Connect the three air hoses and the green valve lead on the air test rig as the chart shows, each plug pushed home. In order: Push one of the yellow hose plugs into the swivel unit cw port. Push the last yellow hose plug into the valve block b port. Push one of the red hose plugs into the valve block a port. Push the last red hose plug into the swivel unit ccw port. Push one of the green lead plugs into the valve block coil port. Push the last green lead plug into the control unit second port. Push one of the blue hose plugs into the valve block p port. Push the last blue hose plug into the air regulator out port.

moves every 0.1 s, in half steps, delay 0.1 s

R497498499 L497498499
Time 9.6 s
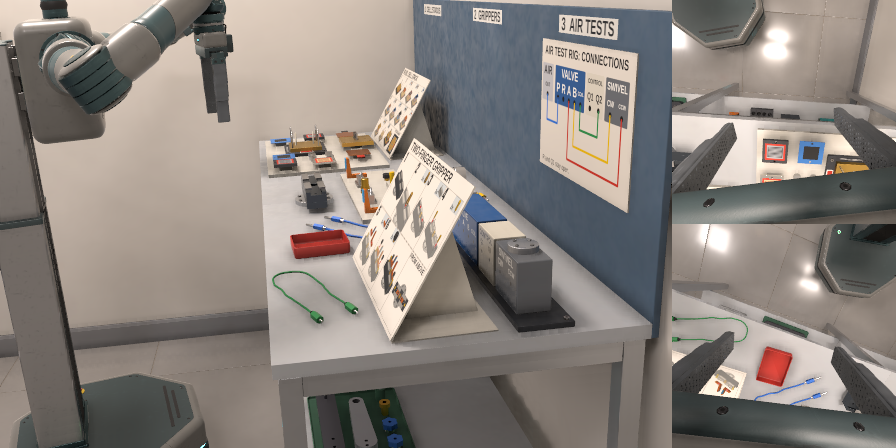C518 R434561641500600500468500595128e392530577 L402576850500600500468500595128e333534892

B500498500
B502492498
B504484497
L502498495 B505477496
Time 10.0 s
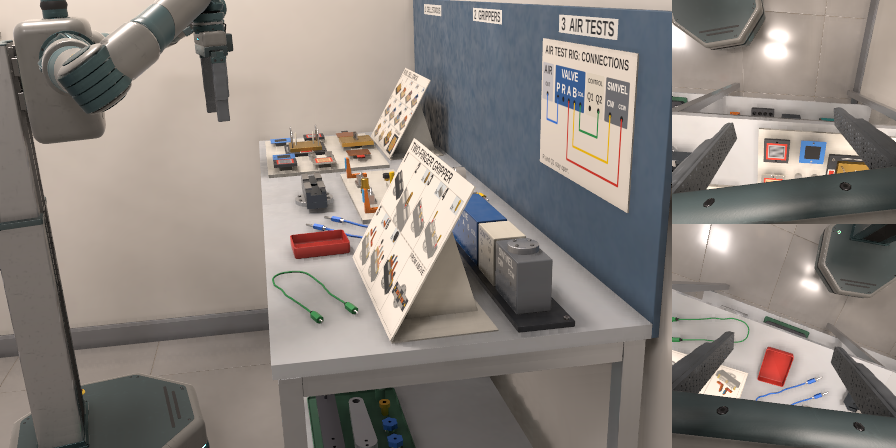C518 R435560640500600500468500595128e393530576 L403576848500600500468500595128e334534891

B506469494
B508462492
B509456491
B510450490
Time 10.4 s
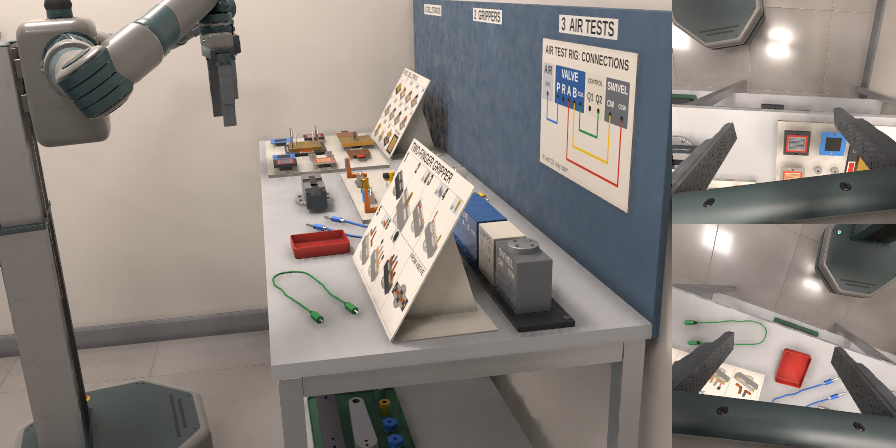C518 R442560621500600500470500596128e398530558 L415576830500600500470500595128e348534875

B512444489
B513440489
B513437488
B513434487
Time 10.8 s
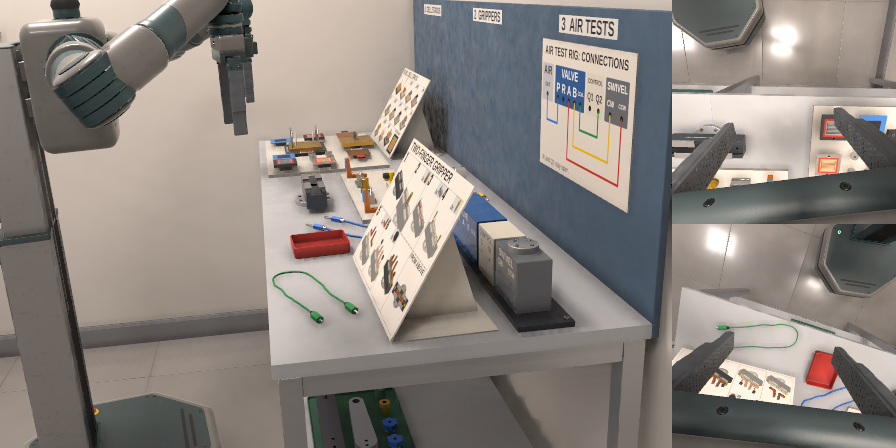C518 R450560598500600500473500596128e404530540 L430576808500600500473500596128e361534857

B514432486
B514430486
B514430486
R497500499 B514431487
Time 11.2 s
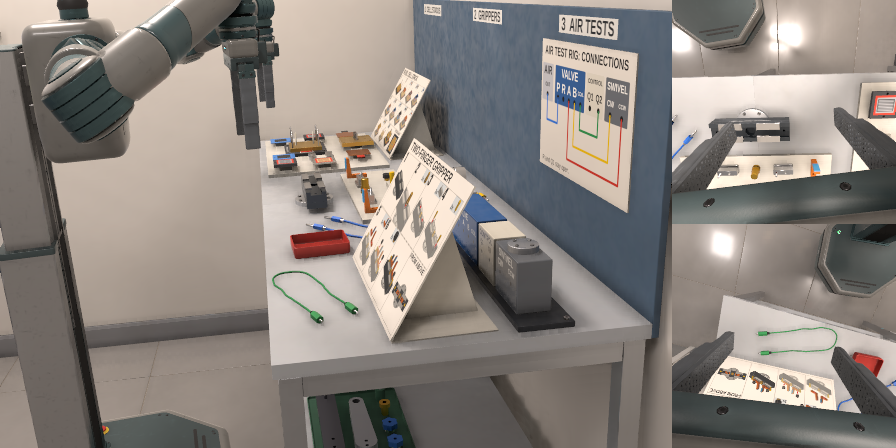C518 R460560565500600500477500597128e411530510 L449576776500600500477500597128e381534829

B514433487
B514435487
B513439488
B512443489
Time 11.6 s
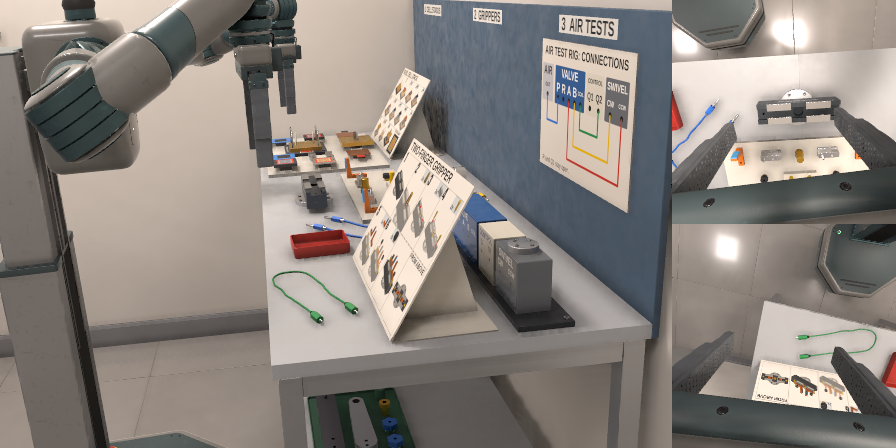C518 R469561534500600500481500598128e417530480 L466576744500600500481500598128e401534800

B510448490
B509453491
B508460492
B508467493
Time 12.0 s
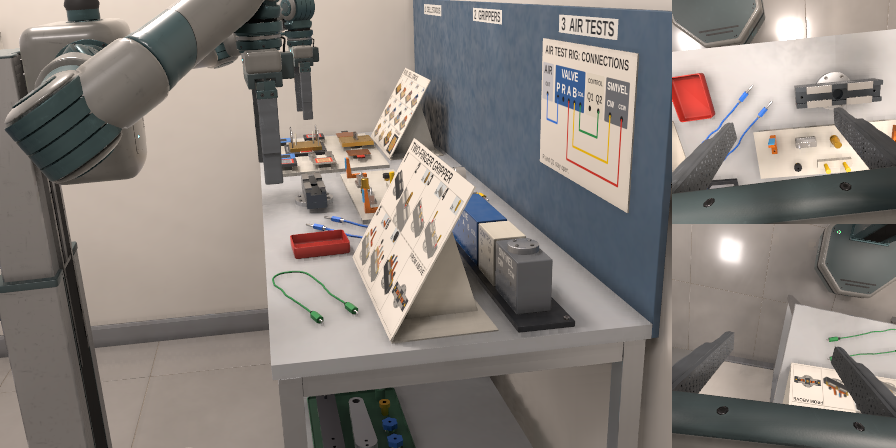C518 R474561509500600500484500599128e421530456 L477576720500600500484500599128e414534777

B506474495
B504481496
B502489498
hold
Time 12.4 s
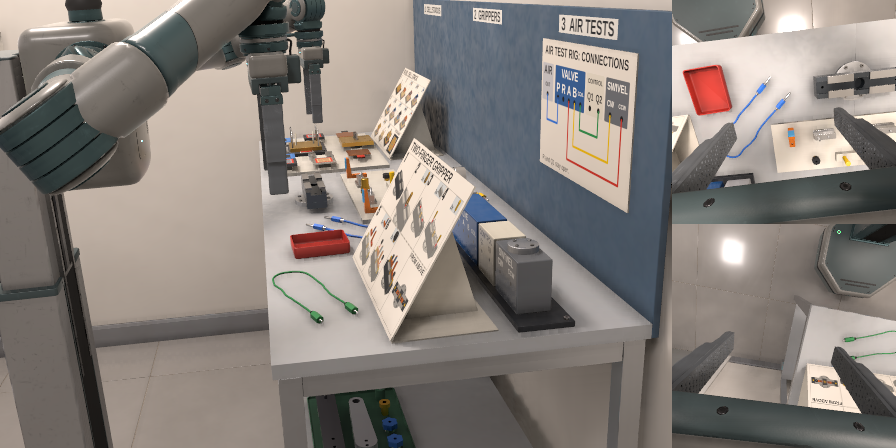C518 R477561498500600500485500599128e424531444 L483576709500600500485500599128e422534764

hold
hold
hold
hold
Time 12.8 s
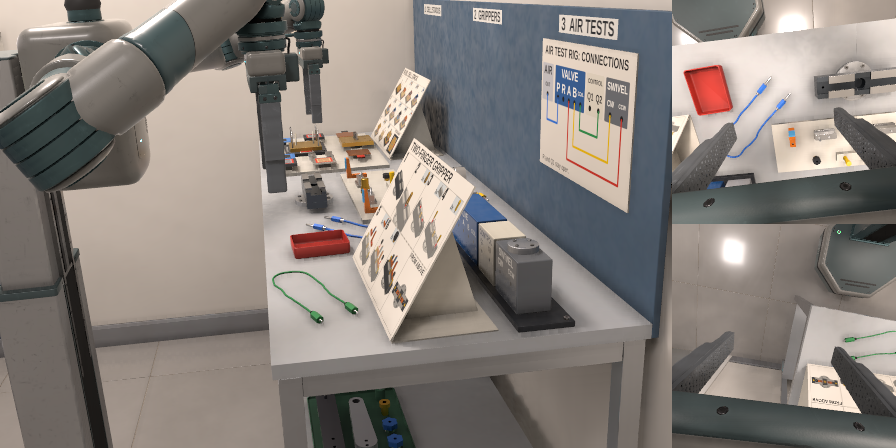C518 R476560499500600500485500599128e423530443 L482576709500600500485500599128e422534763

hold
hold
hold
hold
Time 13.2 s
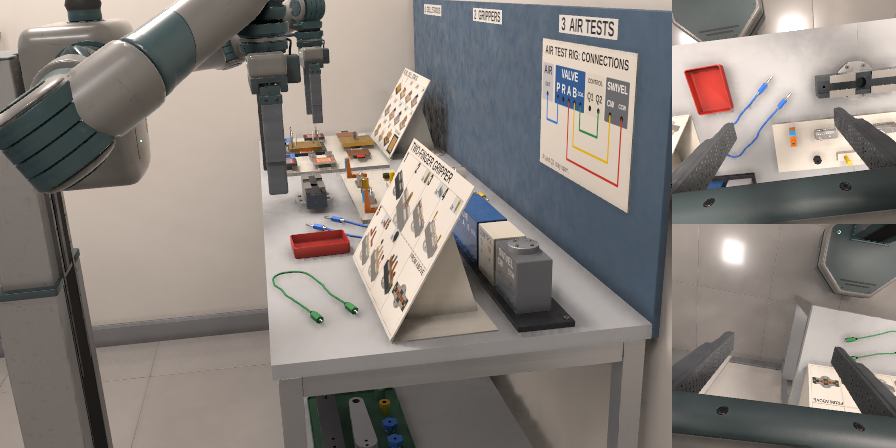C518 R476561498500600500485500599128e423530443 L483576709500600500485500599128e422534763

R500500504500502500460e514504502
R503500507499504503460
R507500510499504503460
R507498510497504504463
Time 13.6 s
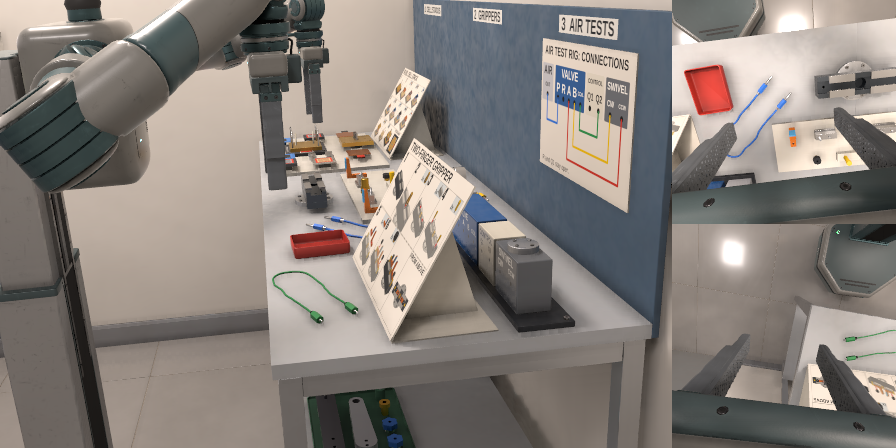C518 R477561499499600500487500599088e424531443 L483576709500600500485500599128e422534763

R508498512497506504500
R506498513
R506498513498506501500
R509498514497508504500
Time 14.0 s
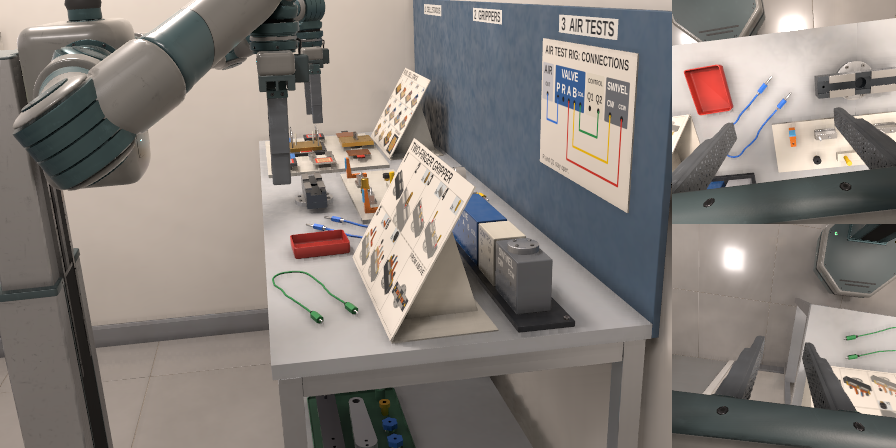C518 R479561501497600499489501599050e429530445 L483576709500600500485500599128e422534763

R518498523496512506500
R525496533494516510500e555462522 Le504500500
R531498541492520511500e567460528
R536496547491524513500e577456536
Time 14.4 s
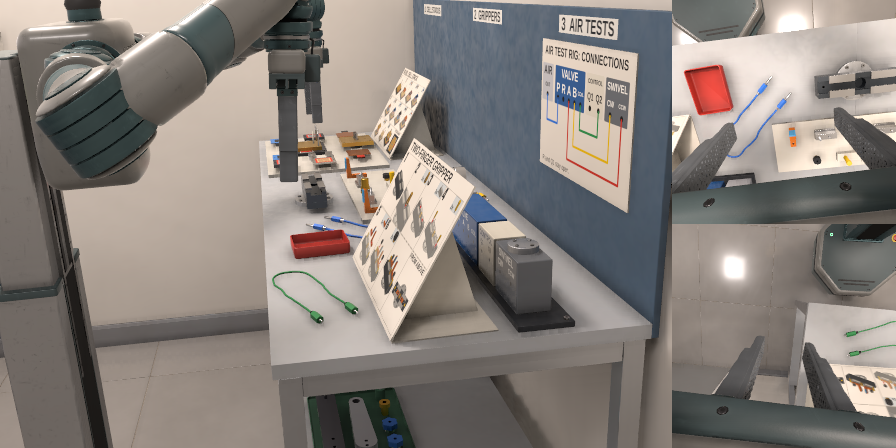C518 R482561504494600497496503600050e434528447 L483576709500600500485500599128e422534763

R551494564489534519500e607450557
R566496581488544526500e624446573
R576496599488550530500e635440592
R582496607491554531500e627428603
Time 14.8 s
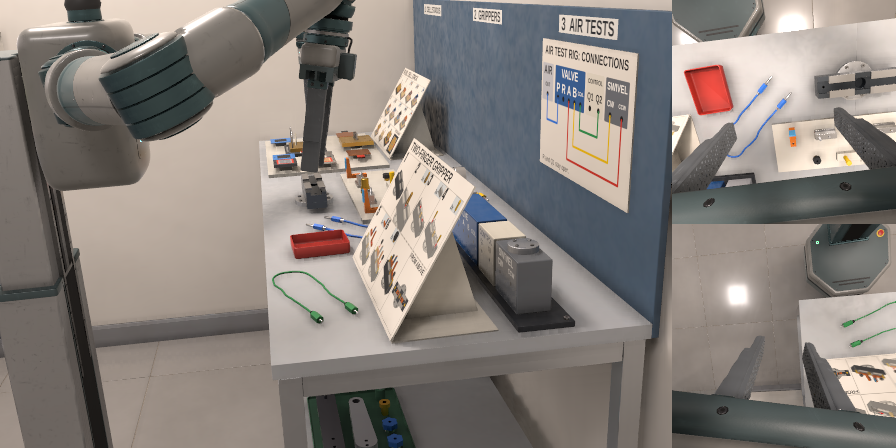C518 R491561515480598494515510598050e450521454 L483576709500600500485500599128e422533763

R582496609491556533500e615424609
R582494611496558533500e600424612
R582494611498558532500e596444616
R585494612500558531500e592472618
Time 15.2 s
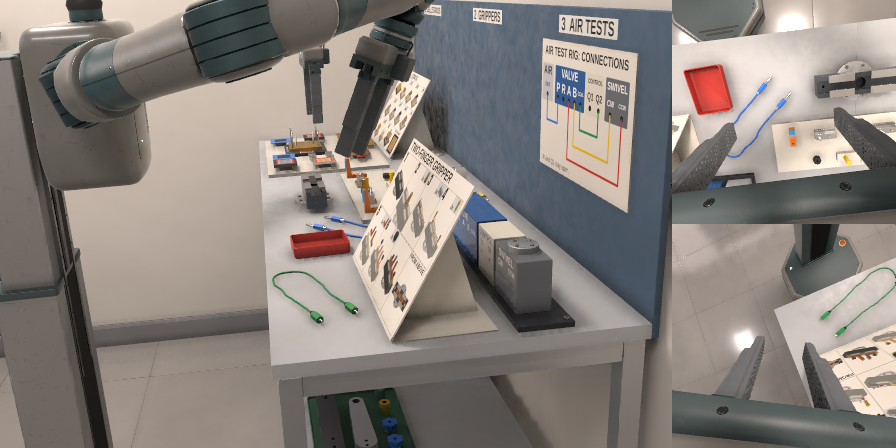C518 R505560533459591499542520589050e470509472 L483576709500600500485500599128e422533763

R588494613502560532500e589498617
R589496617507560532500e585516617
R590496619508560531500
R590496619512562530500
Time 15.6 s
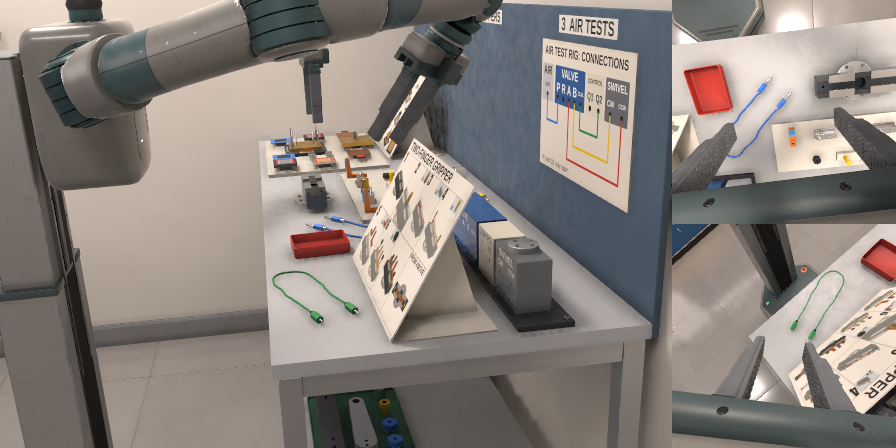C518 R519559552445582516564530570050e484505491 L483576709500600500485500599128e422533763

R591494620514562529500
R591494620516564528500
R594494621518564529500
R596494620520566528500
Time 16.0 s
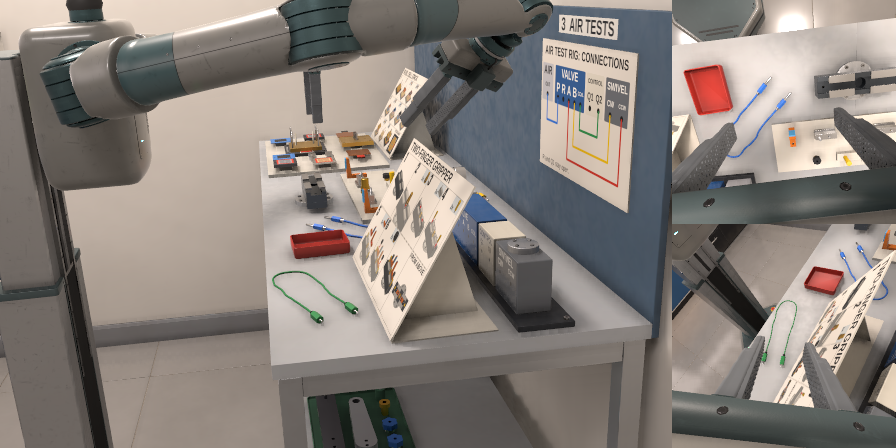C518 R535558572442570541579539547050e494511508 L483576709500600500485500599128e422533764

R598496620523566524500
R593504615522566523500
R563530594520556519500
R528554567518542514500
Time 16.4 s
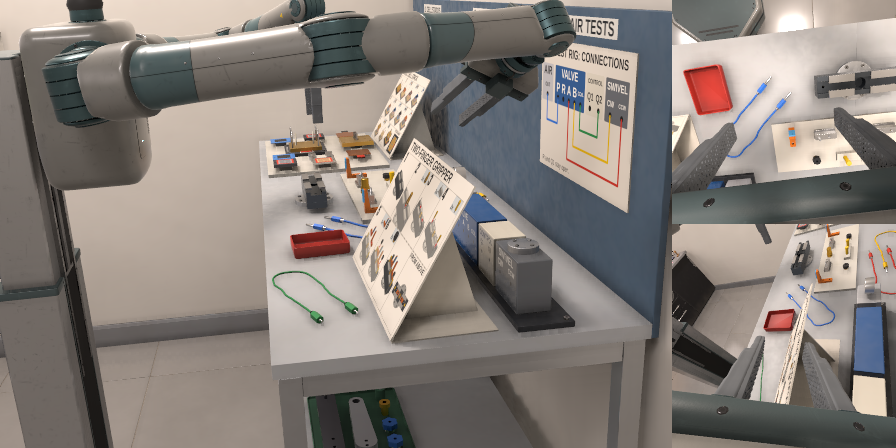C518 R551558592452557567586547521050e500519521 L483576709500600500485500599128e422533764

R498562532512526507500
R485552510
R484532499
hold
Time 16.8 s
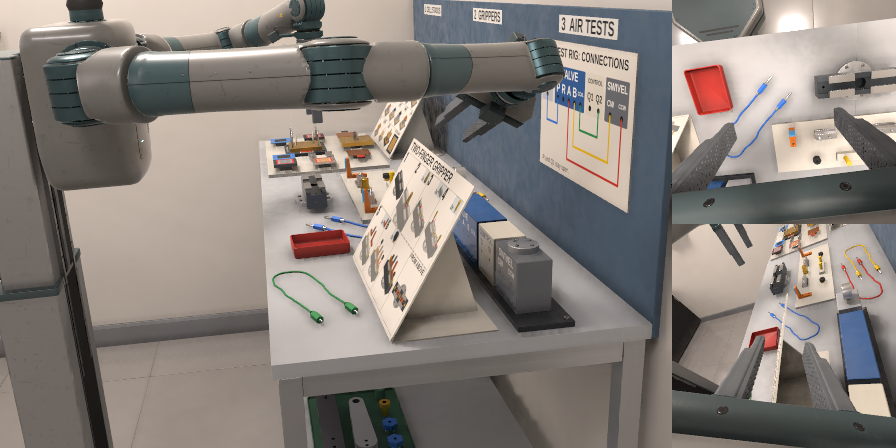C518 R552567598460550577586550512050e499527516 L483576709500600500485500599128e422533764

R493506499
hold
hold
hold
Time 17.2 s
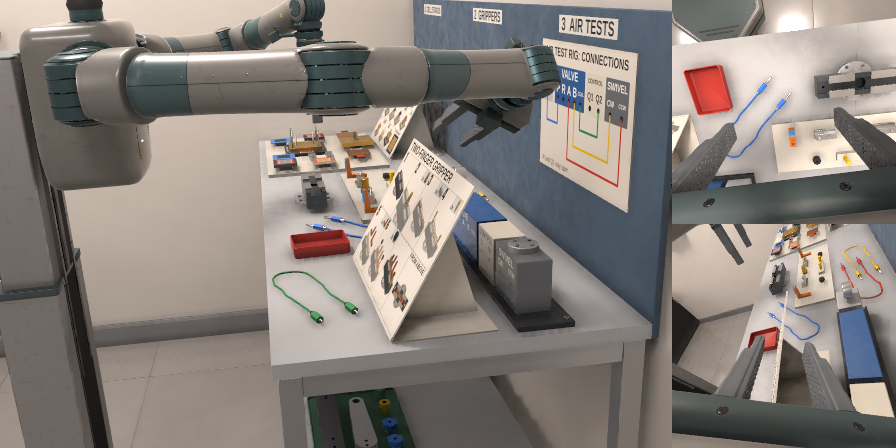C518 R551569598461550577586550511050e498529514 L483576709500600500485500599128e422533764

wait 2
R494496496
hold
R494496496
hold
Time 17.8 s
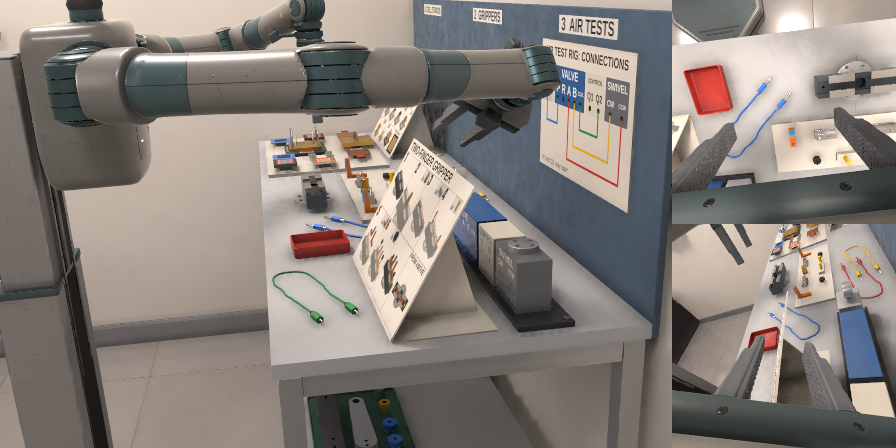C518 R551568598461550577586550511050e498528513 L483576709500600500485500599128e422533764

hold
hold
R490510498500500500478
R483524497
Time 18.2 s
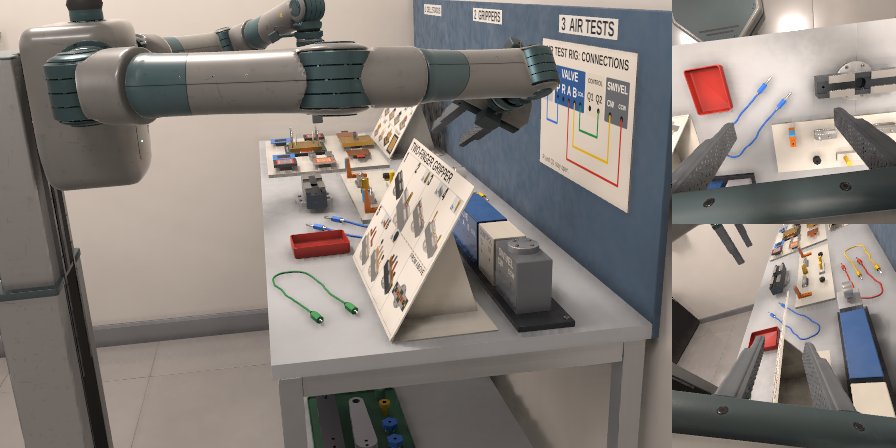C518 R551569598461550577586550511049e498529513 L483576709500600500485500599128e422533764

R475538494
R472544493
R471548494e490522478
R471550494e490520480
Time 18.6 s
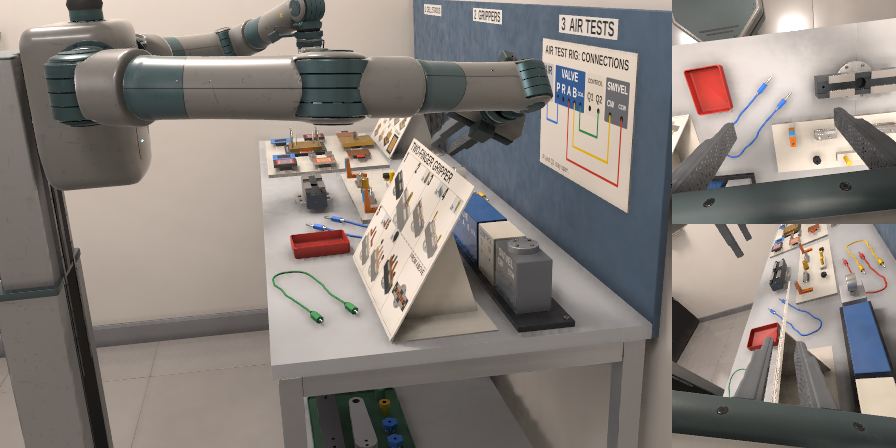C518 R548575597461550577586550511028e497531509 L483576709500600500485500599128e422533764

R473544495
R478534495
R485520496500502500500
hold
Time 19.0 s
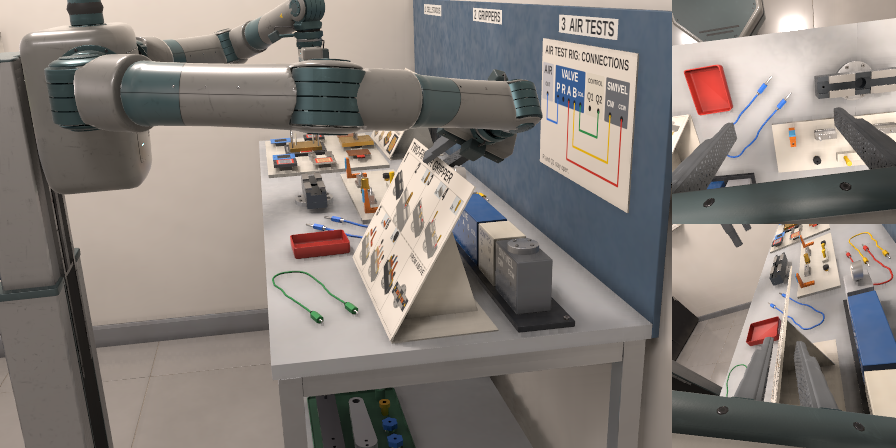C518 R544582596461550577586550511028e495534505 L483576709500600500485500599128e422535763

R493502499
hold
hold
hold
hold
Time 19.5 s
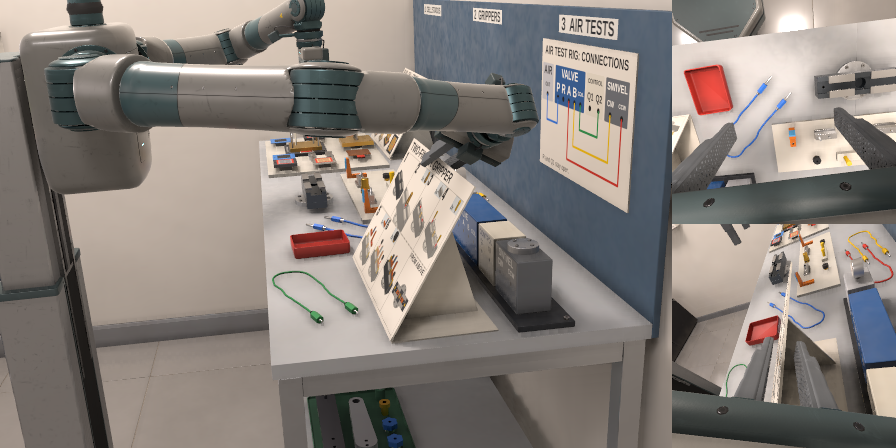C518 R543583596461550578586550511028e495534504 L483576709500600500485500599128e422535763

hold
R499498498
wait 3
R497498499500500500472
hold
hold
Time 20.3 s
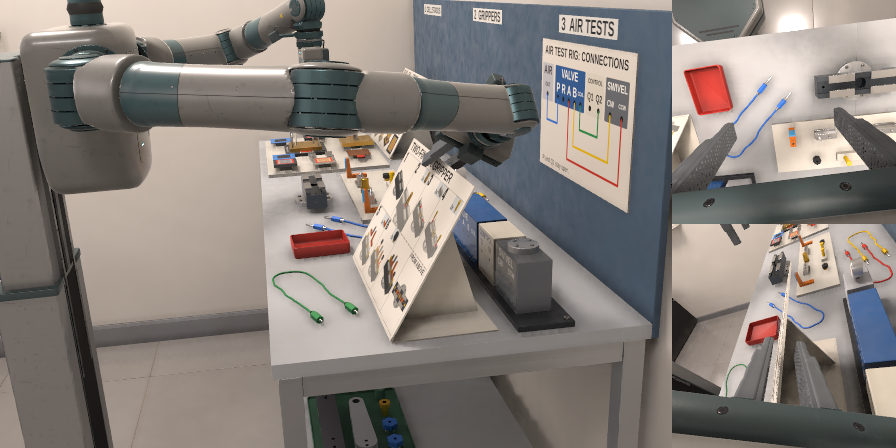C518 R543583596461550578586550510018e495534504 L483576709500600500485500599128e422535763

hold
R497498499500500500500
hold
R497496499
R497482499
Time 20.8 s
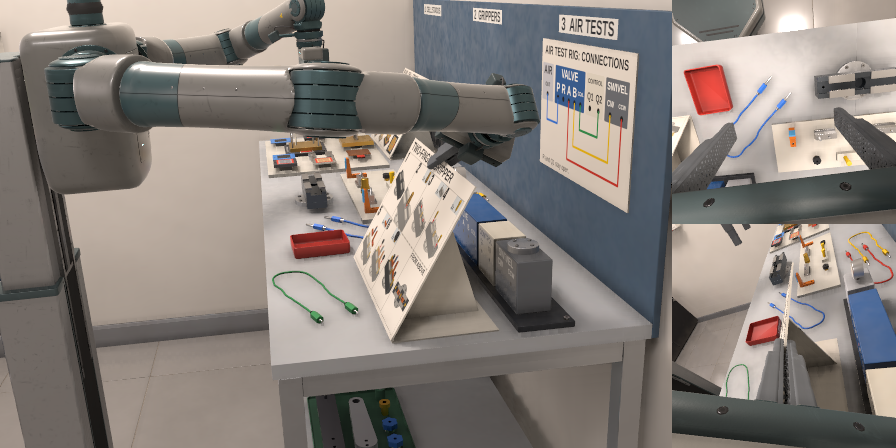C518 R543583596461550578586550511003e495534504 L483576709500600500485500599128e422535763

R493462495500500500500
R486440480
R476430460500504500500
R469438435503510501500
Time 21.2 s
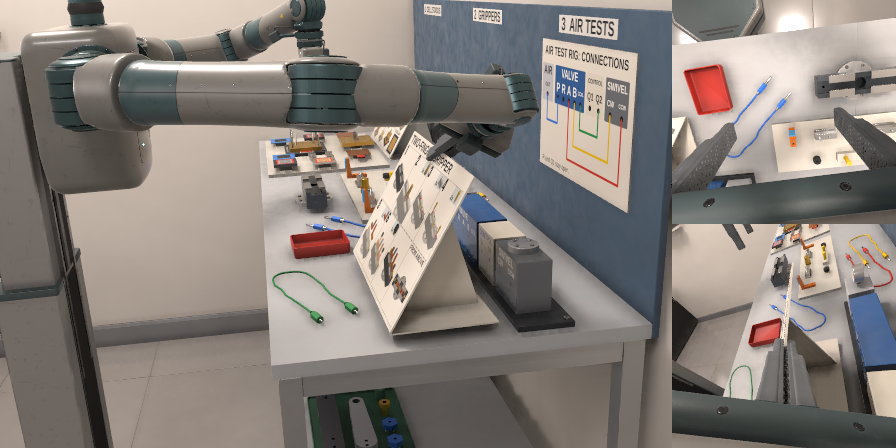C518 R542577595461550578586550511003e494532502 L483576709500600500485500599128e422535763

R463456414503516501500
R460476399501518502500e439486401
R460488395501518502500
R459494396499518503500
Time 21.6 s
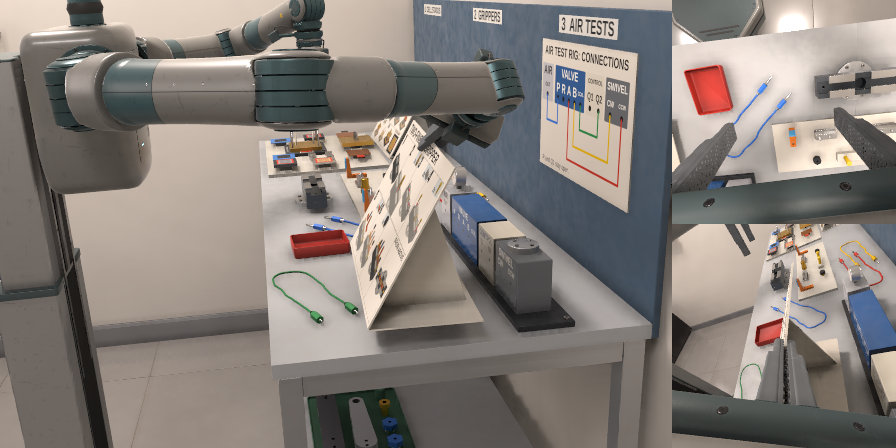C518 R537570581469549581587549503003e485528487 L483576709500600500485500599128e422534763

R459498397501518502500
R459496397501518502500
R459496396501518502500
R459496396499518503500
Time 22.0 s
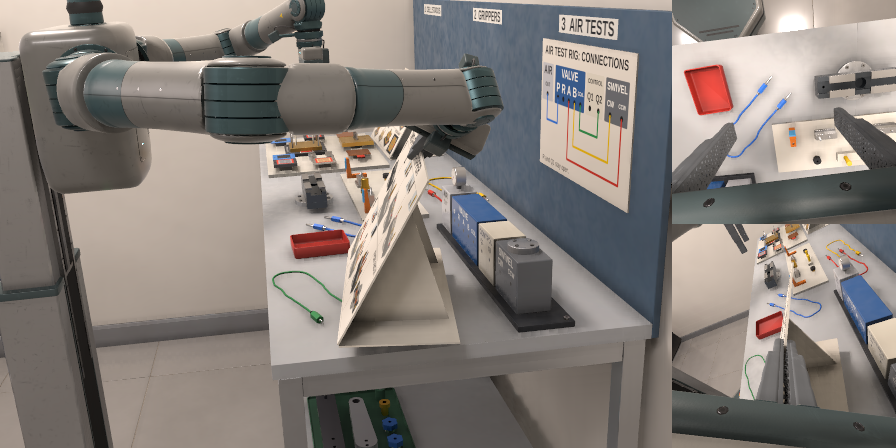C518 R531570564478549584587550494003e472528471 L483576709500600500485500599128e422534763

R459498396498518501500e412500432
R459498397500518500500e412500438
R459498397501518502500
R459496397501518502500
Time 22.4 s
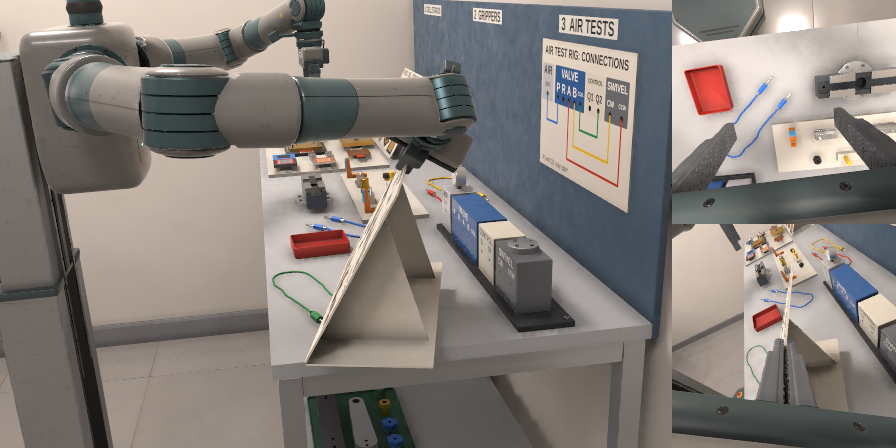C518 R525571547487550586586549484003e456528458 L483576709500600500485500599128e422534763

R459498397501518502500
R460498399500518500500
R463498405500518500500
R470496424501514502500
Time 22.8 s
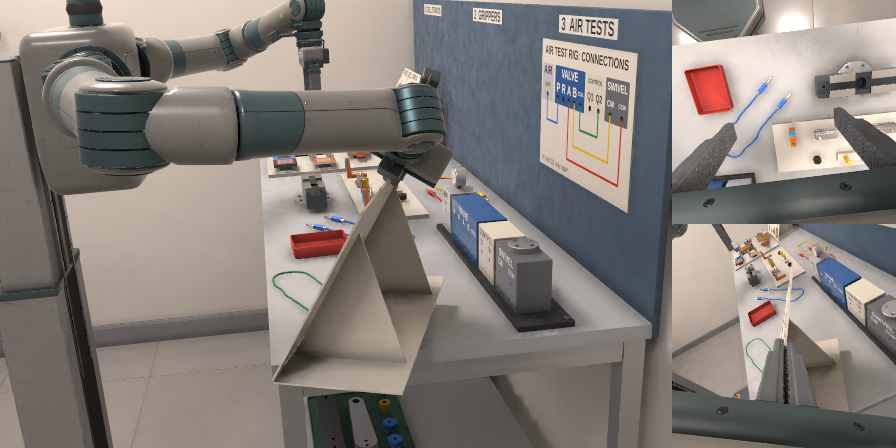C518 R519571530496549587583550475003e441530449 L483576709500600500485500599128e422535763

R478496444501510502500
R487496468501506502500
hold
hold
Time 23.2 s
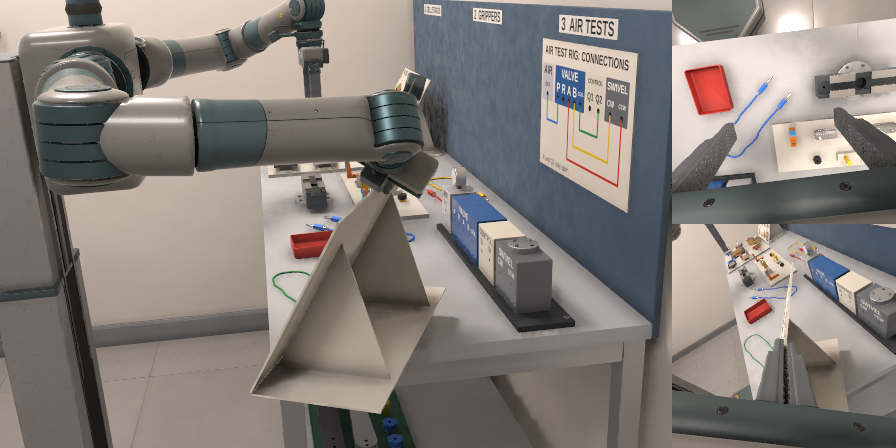C518 R516571521501549587581550471003e431531445 L483576709500600500485500599128e423535763

R496496500
hold
hold
hold
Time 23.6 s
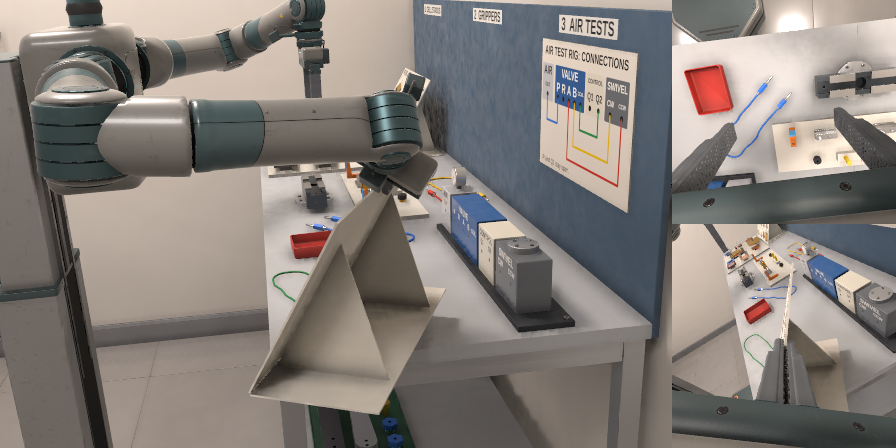C518 R515571520502549587581550470003e431531445 L483576709500600500485500599128e423535763

hold
R497496504
R496496506
hold
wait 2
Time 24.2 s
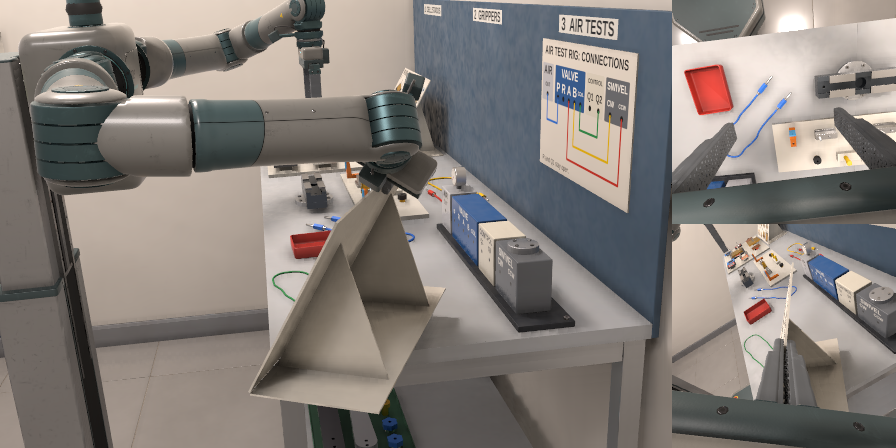C518 R515571521502549587581550470003e431531445 L483576709500600500485500599128e423535763

hold
B500501497
B499504489
B498507478
B496511466
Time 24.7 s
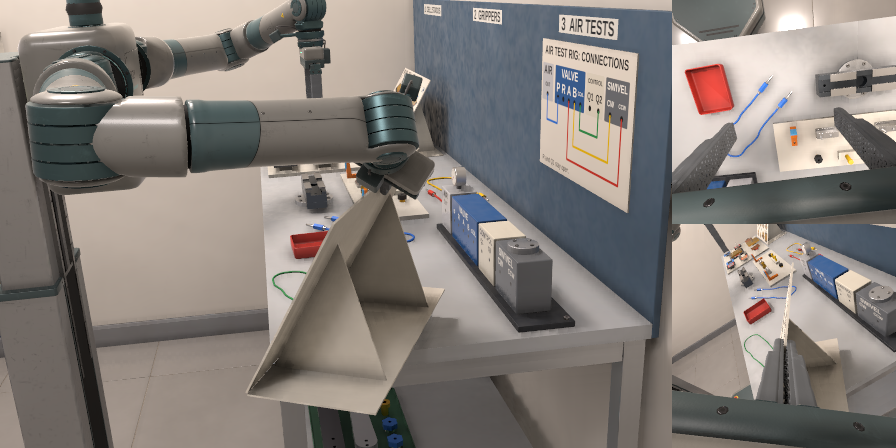C518 R514571519503549587581550469003e428531445 L484576708500600500487500599128e424535763

B495515456
B495519446
B495522438
R499496503 B494524431
